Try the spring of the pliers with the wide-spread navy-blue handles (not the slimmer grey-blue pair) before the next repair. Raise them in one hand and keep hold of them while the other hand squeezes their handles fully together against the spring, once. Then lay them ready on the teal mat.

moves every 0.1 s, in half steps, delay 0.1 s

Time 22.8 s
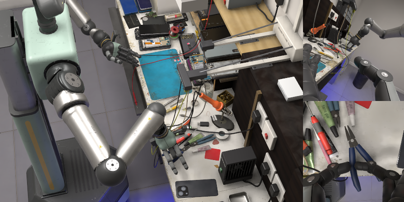C551 R512901510534594503527493404006t500486629i523602629m500510631r477602629e457825444 L455876616548483414416462461067t500510645i523415642m500426647r477415642e371836714

hold
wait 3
R488476496508496504500 L499498496496500501500
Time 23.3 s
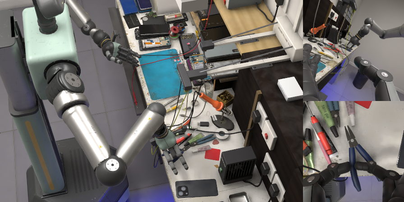C551 R512901510534594503527493404006t500486629i523603628m500510631r477603628e457825444 L455876616548483414416462461067t500510645i523415642m500426647r477415642e371836714

R475452493516492508500 L501498492490498503500
R466432490523490511500 L501498487485498503500
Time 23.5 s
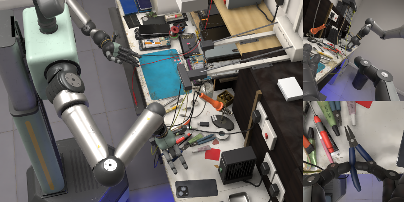C551 R511897510532595507529497404006t500486629i523603628m500510631r477603628e455824442 L456876615548481414416460462067t500510645i523415642m500426647r477415642e371837714

R460422489528490515500 L500498483483498504500
R459416487530488515500 L503498483483496504500
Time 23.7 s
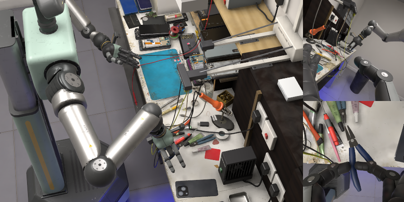C551 R507890509527595516532507406006t500486629i523603628m500510631r477603628e449817438 L456876614549477416417457464067t500510645i523415642m500426647r477415642e370840712

R460416489530486515500 L504498485483496504500
R460418489530486515500 L503498483482498503500
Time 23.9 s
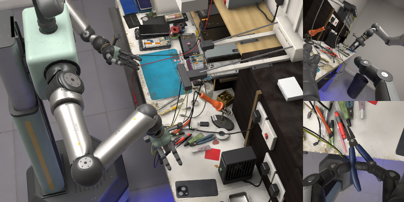C551 R501879508519593531536522410006t500486629i523603628m500510631r477603628e436806434 L457876612551471419419452466067t500510645i523415642m500426647r477415642e370846710

R460420496530488515500 L503498483482498503500
R462436515530488515500 L503498483483496504500
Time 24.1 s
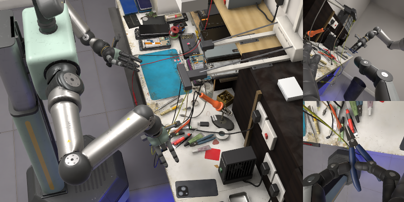C551 R498873507515591539539531413006t500486629i523603628m500510631r477603628e432803433 L457875610551468421419450468067t500510645i523415642m500426647r477415642e369849708

R463456541532486514500 L503498483483496504500
R465478569533486511500 L503500483482496506500
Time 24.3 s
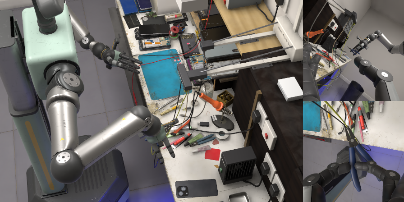C551 R494866510508587549540542419006t500486629i523603628m500510631r477603628e427799432 L458875609553464423421447470067t500510645i523415642m500426647r477415642e369853706

R467492588533486511500 L503498483482496506500
R466500598533486511500 L501498484483498504500
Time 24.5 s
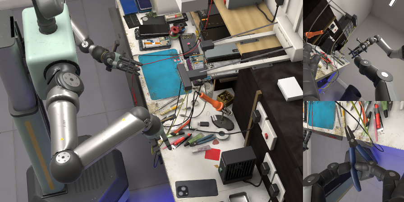C551 R490864519502580559543553427006t500486629i523603628m500510631r477603628e427799432 L458875607555460427422443473067t500510645i523415642m500426647r477415642e368857703

R468500599533488511500 L501498484482498503500
R468500599534488510500 L503498483483496504500
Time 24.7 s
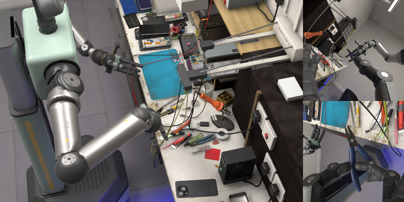C551 R487865529495573568544563436006t500486629i523603628m500510631r477603628e430801432 L459875605556456430423441476067t500510645i523415642m500426647r477415642e367860701

R465500599534488510500 L504496482485496503500
R468500599533488508500 L507492483487498502500
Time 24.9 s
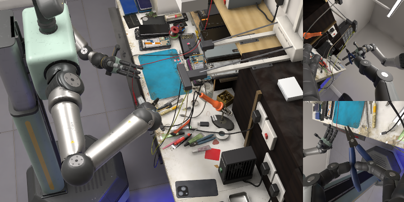C551 R484864540489563577544572446006t500486629i523603628m500510631r477603628e434805433 L459875603558453434425438478067t500510645i523415642m500426647r477415642e366864697

R475498596530488504500 L512490482491498501500
R485494596527490496500 L515486480
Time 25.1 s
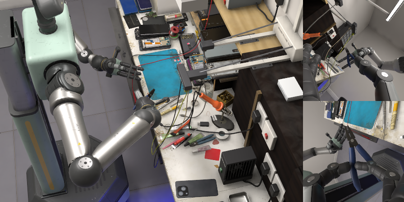C551 R480864551484554583544579457006t500486629i523603628m500510631r477603628e439809434 L460874601559450436425436481067t500510645i523415642m500426647r477415642e366867694

R494488592523492491500 L517482478498500501500
R499484589520492486500e560548533 L518480477
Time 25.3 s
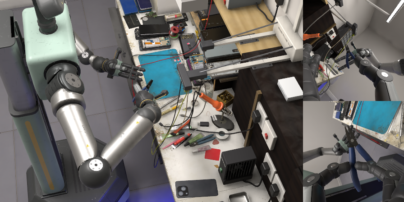C551 R480863561482546587547581467006t500486629i523603628m500510631r477603628e445815437 L462872599559450437425436481067t500510645i523415642m500426647r477415642e367869693

R502482589519494482500 L518480477
R505482590518494480500 L519480479
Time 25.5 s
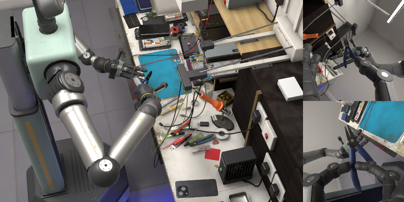C551 R480862571481541589553581474006t500486629i523603628m500510631r477603628e452821440 L465870596559450437426436482067t500510645i523415642m500426647r477415642e368871691

R504486585517494483500 L519482479
R505486575516496484500 L516484481
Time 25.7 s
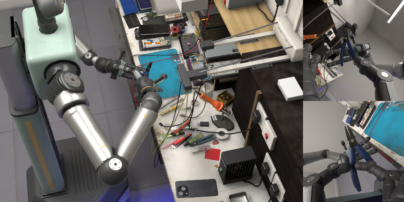C551 R481860581482536591559578481006t500486629i523603628m500510631r477603628e458826445 L467868594559450437426436482067t500510645i523415642m500426647r477415642e370873690

R501488560512496486500 L512486486
R499492533 L504492492
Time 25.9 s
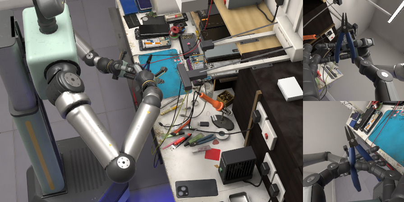C551 R481859589482532593564576486006t500486629i523603628m500510631r477603628e464832450 L469867592559450437426436482067t500510645i523415642m500426647r477415642e371874689

R498496511 L500496497
hold
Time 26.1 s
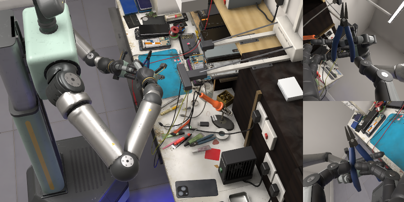C551 R482858592482531593565575488006t500486629i523603628m500510631r477603628e467834453 L469866591559450437426436482067t500510645i523415642m500426647r477415642e372875688

hold
L502494489497500500500e509506496
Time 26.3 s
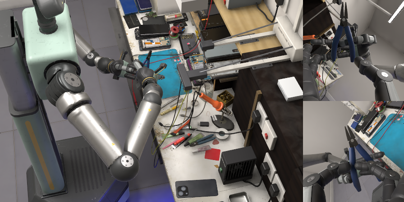C551 R481858592482531593565575488006t500486629i523603628m500510631r477603628e467834453 L469866591559450437426436481067t500510645i523415642m500426647r477415642e372875688

L505488479496500501500
L508486477496500501500
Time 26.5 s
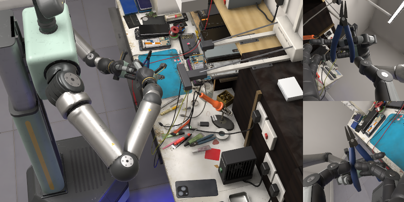C551 R481858592482531593565575488006t500486629i523603628m500510631r477603628e467834453 L470865590559449437426435482067t500510645i523415642m500426647r477415642e373875688

L508486480496500501500
L508488484
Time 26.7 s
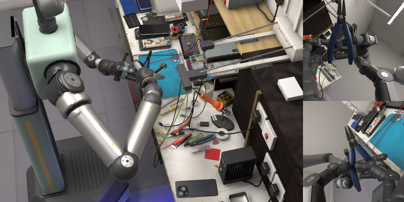C551 R482858592482531593565575488006t500486629i523603628m500510631r477603628e467834453 L471864587559448438426435483067t500510645i523415642m500426647r477415642e374877686

L509490489
L505494494
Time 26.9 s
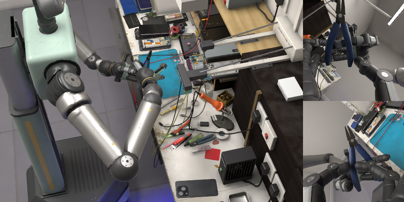C551 R481858592482531593565575488006t500486629i523603628m500510631r477603628e467834453 L472863586559448439426435484067t500510645i523415642m500426647r477415642e375878684

hold
hold
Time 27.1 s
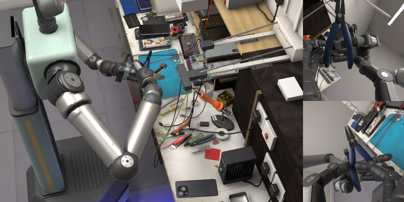C551 R481858592482531593565575488006t500486629i523603628m500510631r477603628e467834453 L473862585559448439426435484067t500510645i523415642m500426647r477415642e376879684

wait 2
L498498504501498502500
L496498508502496503500
hold
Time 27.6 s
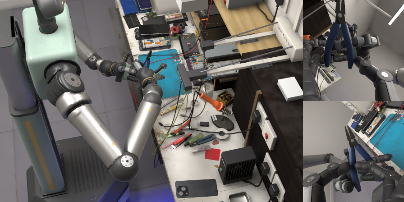C551 R482858592482531593565575488006t500486629i523603628m500510631r477603628e467834453 L473862585560448439427434483067t500510645i523415642m500426647r477415642e376879684

hold
hold
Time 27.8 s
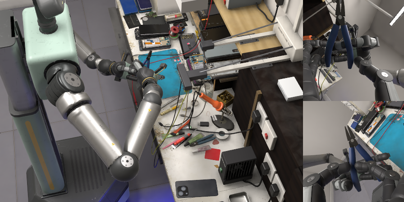C551 R482858592482531593565575488006t500486629i523603628m500510631r477603628e467834453 L473862586561449439427434482066t500510645i523415642m500426647r477415642e375878684

Lt500498499m500501499
Lm500503500
Lm500504501
Lm500506501
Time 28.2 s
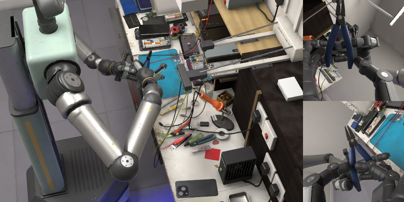C551 R482858592482531593565575488006t500486629i523603628m500510631r477603628e467834453 L473862586561449439427434482064t500509645i523415642m500428646r477415642e375878684

Lm500506501
Lm500505501
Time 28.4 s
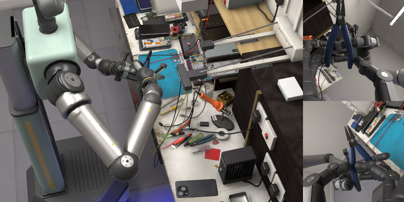C551 R481858592482531593565575488006t500486629i523603628m500510631r477603628e467834453 L473862586561449439427434482061t500509645i523415642m500430647r477415642e375878684

Lm500505500
Lm500505500
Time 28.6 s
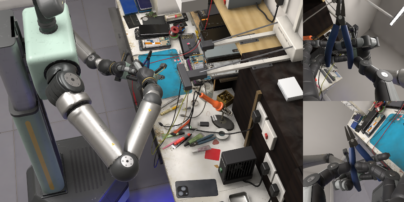C551 R482858592482531593565575488006t500486629i523603628m500510631r477603628e467834453 L473862586561449439427434482057t500509645i523415642m500434648r477415642e375878684

Lt500498499
Lt500497499m500505500
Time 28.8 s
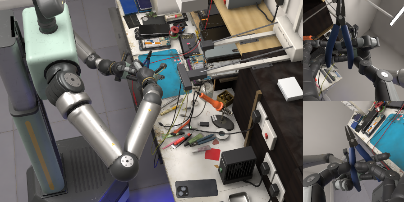C551 R481858592482531593565575488006t500486629i523603628m500510632r477603628e467834453 L473862586561449439427434482055t500509645i523415642m500437647r477415642e375878684

Lt500496498m500506500
Lt500495498m500506500
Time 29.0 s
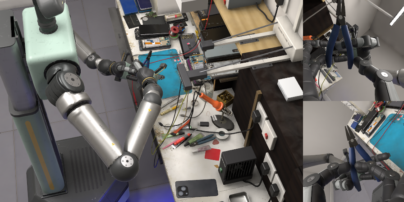C551 R481858592482531593565575488006t500486629i523603628m500510632r477603628e467834453 L473862586561449439427434482053t500508644i523415642m500438647r477415642e375878684

hold
hold
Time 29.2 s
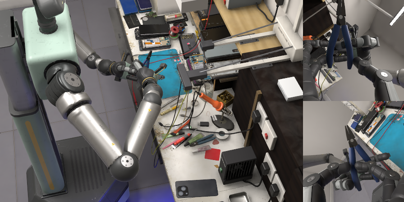C551 R482858592482531593565575488006t500486629i523603628m500510632r477603628e467834453 L473862586561449439427434482049t500507644i523415642m500440647r477415642e375878684

hold
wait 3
Lt500502501m500509500
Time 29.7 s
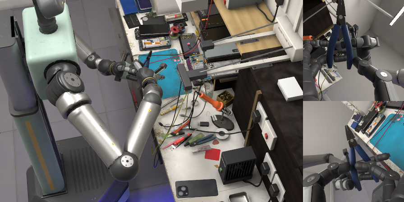C551 R482858592482531593565575488006t500486629i523603628m500510632r477603628e467834453 L473862586561449439427434482049t500507644i523415642m500440647r477415642e375878684

Lt500504501m500510500
Lt500504501
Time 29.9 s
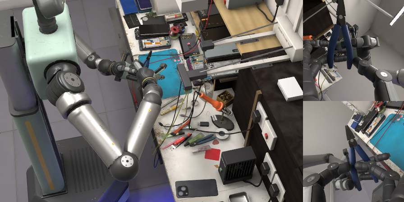C551 R481858592482531593565575488006t500486629i523603628m500510632r477603628e467834453 L473862586561449439427434482047t500508644i523415642m500443647r477415642e375878684

hold
Lt500501500
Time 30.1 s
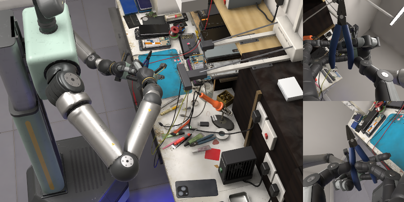C551 R481858592482531593565575488006t500486629i523603628m500510632r477603628e467834453 L473862586561450439427434482047t500510645i523415642m500446646r477415642e375878684

Lt500498500
hold
Lt500498499
hold
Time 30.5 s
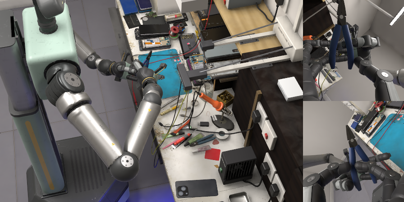C551 R481858592482531593565575488006t500486629i523603628m500510632r477603628e467834453 L473862586561449439427434482046t500510645i523415642m500446646r477415642e375878684

Lt500498499
Lt500497499
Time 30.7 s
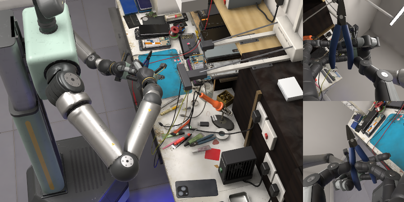C551 R481858592482531593565575488006t500486629i523603628m500510632r477603628e467834453 L473862586561449439427434482045t500509644i523415642m500446646r477415642e375878684

Lt500496499
hold
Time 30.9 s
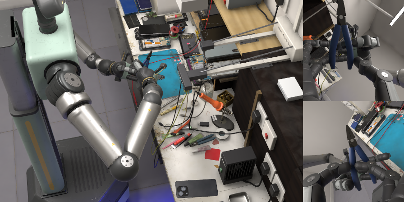C551 R481858592482531593565575488006t500486629i523603628m500510632r477603628e467834453 L473862586561449439427434482045t500508644i523415642m500446646r477415642e375878684

hold
hold
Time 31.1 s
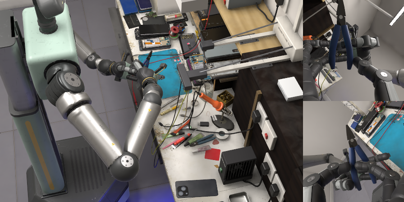C551 R482858592482531593565575488006t500486629i523603628m500510632r477603628e467834453 L473862586561449439427434482044t500507644i523415642m500446646r477415642e375878684

Lt500499500
L497498502t500501500
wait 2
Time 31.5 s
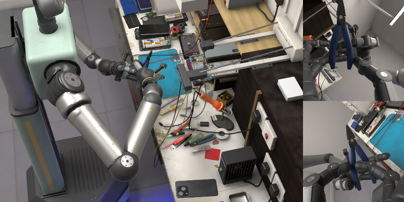C551 R481858592482531593565575488006t500486629i523603628m500510632r477603628e467834453 L473862586561449439427434482045t500508644i523415642m500446646r477415642e375878684

hold
Lt500499499m500509500
Lm500513500
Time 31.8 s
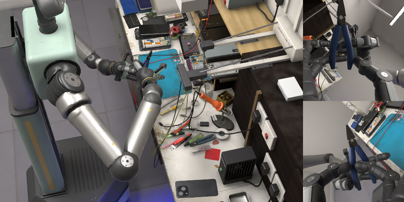C551 R481858592482531593565575488006t500486629i523603628m500510632r477603628e467834453 L473862586561449439427434482045t500508644i523415642m500446646r477415642e375878684

Lt500498499m500515500
Lm500517500
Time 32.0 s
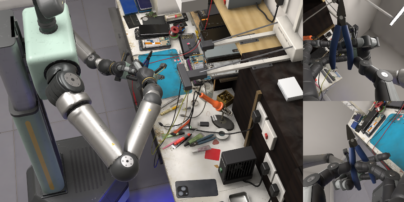C551 R481858592482531593565575488006t500486629i523603628m500510632r477603628e467834453 L473862586561449439427434482044t500508644i523415642m500447646r477415642e375878684

L497498500t500497499
Lt500497500m500516500
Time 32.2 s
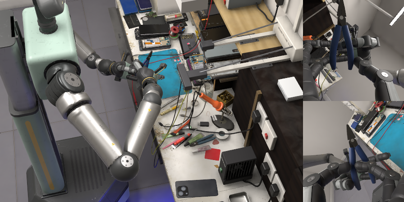C551 R481858592482531593565575488006t500486629i523603628m500510632r477603628e467834453 L473862586561449439427434482043t500509644i523415642m500448646r477415642e375878684

Lt500496500m500516500
Lm500516500
